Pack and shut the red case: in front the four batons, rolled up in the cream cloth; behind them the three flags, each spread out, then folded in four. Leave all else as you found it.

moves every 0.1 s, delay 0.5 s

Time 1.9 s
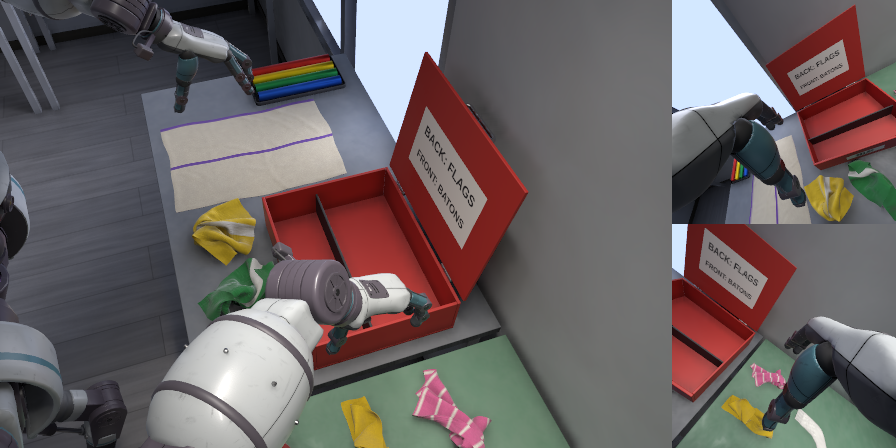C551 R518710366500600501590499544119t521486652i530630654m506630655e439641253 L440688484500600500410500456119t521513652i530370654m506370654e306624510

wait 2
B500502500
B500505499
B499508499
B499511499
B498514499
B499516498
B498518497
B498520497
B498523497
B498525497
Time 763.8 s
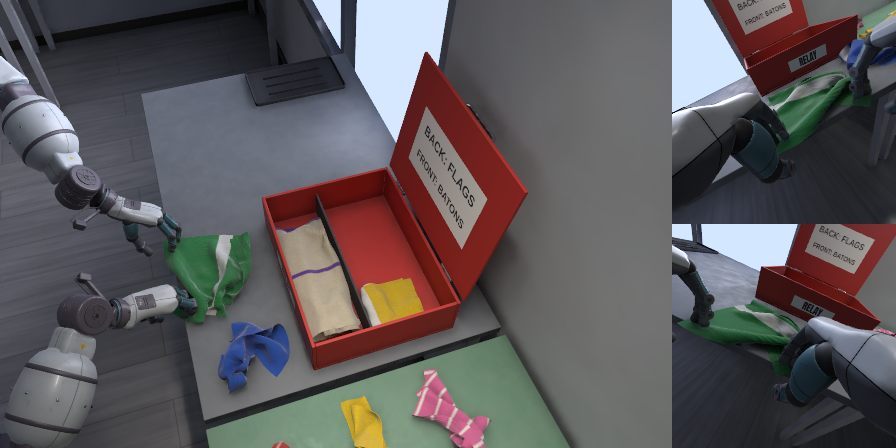C551 R403808428506597525592486536040t521528653i530588655m506588654e343787296 L385807477518597483403514479040t521472653i530412654m506412654e274714556

R498504503504501482500 L500504499507498483500t501492499i500504500m500503499e495525498
R498507502505501483500t501504499i500497499m500499499 L500506499506498483500t500500501i500501501m500502500e496526496
R499505503505501483500t500501500i500499500m500499500 L501504499506498483500t500501500i500499500e497526495
R499506502505502482500t500501500i500498500 L500506500507498483500t500503500i500500501e498527494
R499506503505502482500t500504499i500497499m500499500 L501506500507498482500t500501500i500502500m500501500e500527493
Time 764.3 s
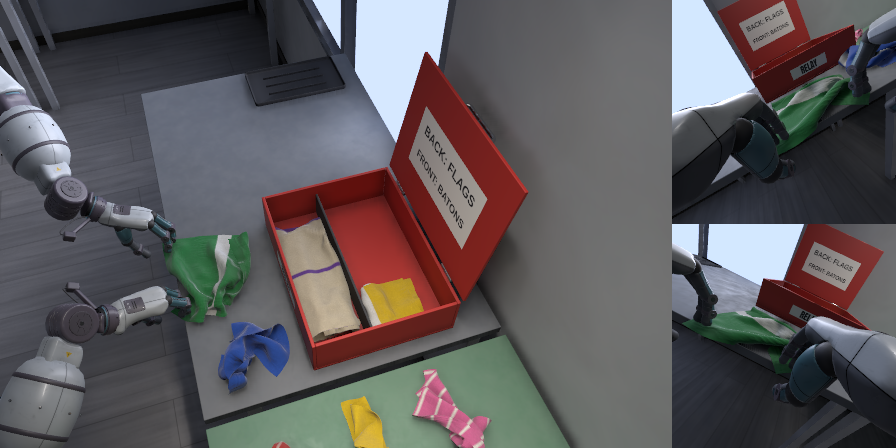C551 R400807427523593528587467537039t521528653i530588655m506588654e336791291 L383807475535593492408533480039t521472653i530412654m506412655e270723556

R499506503505501482500t500501500i500499500m500498500 L502505500507498482500t500500501e502526492
R501506502504501482500m500500501 L501505499506498482500t500501501e503526491
R501506502504502482500t500502500i500498500m500499500 L501506500507498483500t500497499i500504499m500502499e504525491
R501505503505502482500t500501500i500499500m500498500 L502505500507498483500t500498500i500502500m500502500e506524490
R501506504505501482500i500499500m500499500 L503505501507498483500t500497500i500501500m500501500e507524489
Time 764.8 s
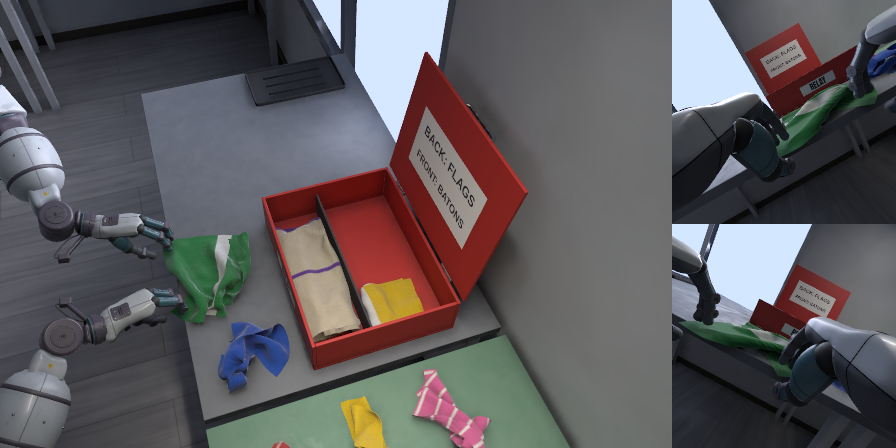C551 R401809429550580534574440532035t521530653i530585655m506587654e322800291 L385809476560580504421559482035t521469653i530413655m506414655e268736554

R502504503504501486500t500504500i500497500m500498500 L503503500505499486500t500495500i500502500m500501500e507518490
R504500503t500501501i500498500m500498500 L505498500t500498500i500502500m500502500
R506494503t500503501i500496500m500495500 L506493501t500496500i500504500m500505500
R506493503500500499500t500503500m500495500 L507493501
R504494502t500502500i500499500m500499500 L505495500i500501500m500500499
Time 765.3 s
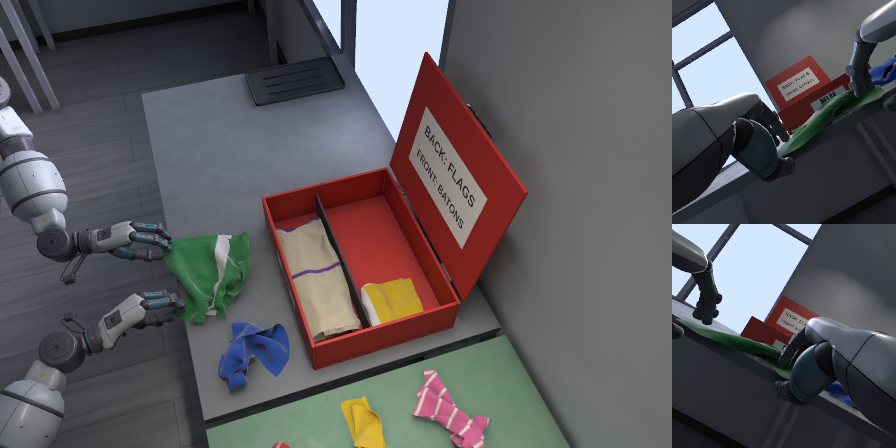C551 R402811431572558539553419525031t522533653i530583654m506585654e307809295 L386810477580559514443581488030t521468653i530417654m506416654e270748549

R502497501t500506498i500497499m500499499 Lt500494498i500504499m500501499
Rt499500500i500501500m500499500 Lt500499500i500501500m500500501
Rt500503500i500498500m500498500 Lt500497499i500502499m500502500
Rt500505499i500497500m500497500 Lt500495499i500503499m500503500
Rt501508498i500495499m500497499 Lt500502501i500499501m500501500
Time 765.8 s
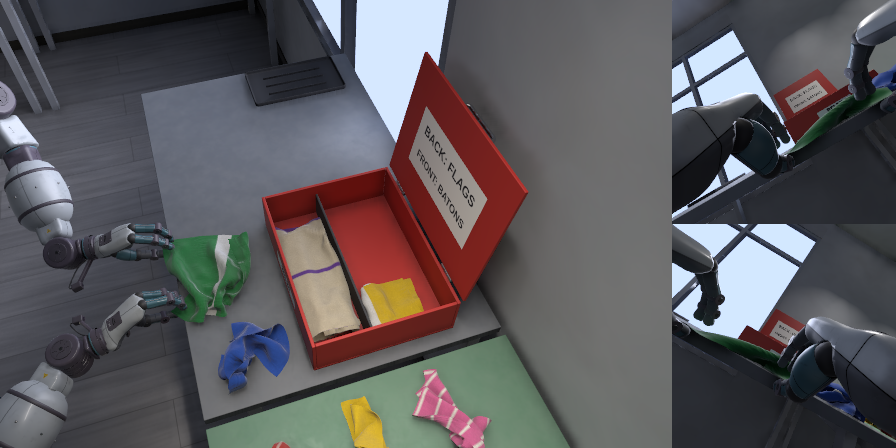C551 R404809432577550540544413523022t522537653i530579654m506580654e306810298 L389808477585550516451586491021t522463653i530421654m506421654e272749548

Rt500497500i500501500m500501500 Li500498501
Ri500503501m500501501
Rt499494502 Lt500502500
hold
hold
